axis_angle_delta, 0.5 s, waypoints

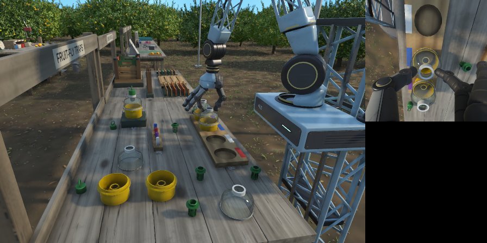R 323 -298 134, 2 0 -100, 100 9 2, 43, tips 0 -34 176, 30 120 161, 0 32 178, -30 120 161. Base. Camera 570 778 518, -10 -92 -39, -100 10 1

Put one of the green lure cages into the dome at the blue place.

position: 0.2 0.4 1.5; rotation: -0.05 0.68 -0.73 0.4; gripper: 5.3; thumb: 0.0 -0.5 0.0; index: 0.0 0.5 -0.4; middle: 0.0 0.5 0.0; ring: 0.0 0.4 -0.4
base: 0.0 0.0 0.0
